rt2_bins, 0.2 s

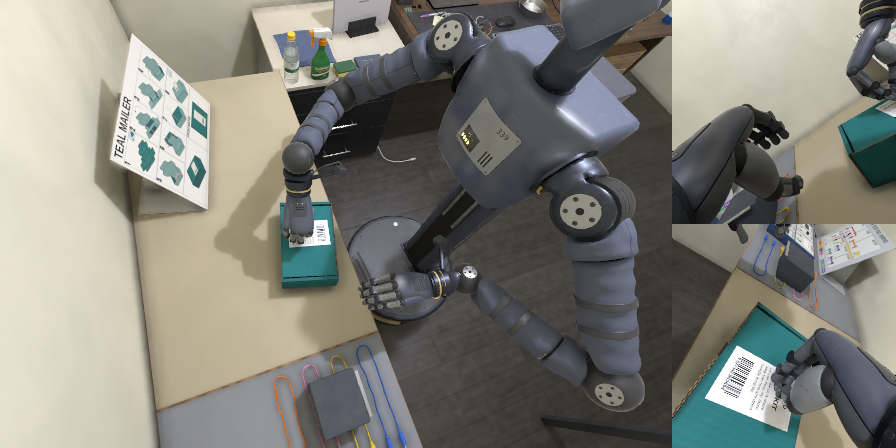R 500 -59 917, -1 0 -100, 33 94 0, 0, tips 14 39 121, 22 47 124, 4 48 124, -13 51 122, -28 53 110. L 419 160 967, 69 -19 -70, -68 18 -71, 52, tips 15 -13 124, 21 -80 125, 4 -80 125, -13 -81 122, -28 -83 110. Base. Camera 669 267 1747, -28 -35 -90, -90 42 12

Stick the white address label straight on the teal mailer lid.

0 127 119 143 128 128 128 254 129 131 127 128 126 127 128 128 127 128 128 128 128 128 128 128 128 128 128 128 128 117 128 128 128 128 128 128 128 128 128 128 128 128 128 128 128 128 128 128
